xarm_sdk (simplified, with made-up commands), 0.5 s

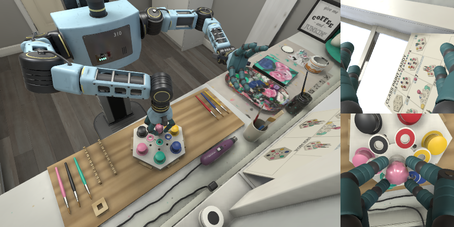R 505 3 143, 0 0 -100, 21 98 0, 21, tips 18 -19 131, 19 19 131, -19 18 131, -19 -19 131. L 593 277 387, 75 -50 43, 28 -35 -89, 112, tips 19 64 131, 19 -65 131, -19 -64 131, -19 64 131. Base. Camera 789 -194 720, -44 38 -81, 57 82 7
right.set_servo_cartesian([505.1, 3.2, 143.4, -179.8, 0.0, 168.0])
right.set_gripper_position(161)
right.move_thumb(18.4, -18.6, 131.1)
right.move_index(18.6, 18.8, 131.1)
right.move_middle(-18.6, 18.4, 130.9)
right.move_ring(-18.6, -18.7, 131.0)
left.set_servo_cartesian([593.4, 276.9, 386.8, -64.1, -7.3, -127.0])
left.set_gripper_position(850)
left.move_thumb(18.6, 64.3, 131.2)
left.move_index(18.6, -64.8, 131.3)
left.move_middle(-18.6, -64.3, 131.4)
left.move_ring(-18.6, 64.3, 131.2)
base.move(0.0, 0.0, 0.0)

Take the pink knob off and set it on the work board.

right.set_servo_cartesian([504.4, 3.4, 143.2, -180.0, 0.0, 177.1])
right.set_gripper_position(0)
right.move_thumb(18.4, -9.7, 131.1)
right.move_index(18.6, 8.9, 131.1)
right.move_middle(-18.6, 11.6, 131.5)
right.move_ring(-18.6, -11.2, 131.1)
left.set_servo_cartesian([613.1, 284.6, 342.0, -75.9, -12.0, -122.1])
left.move_thumb(18.6, 63.8, 131.5)
left.move_middle(-18.6, -64.7, 131.6)
base.move(0.0, 0.1, 0.0)
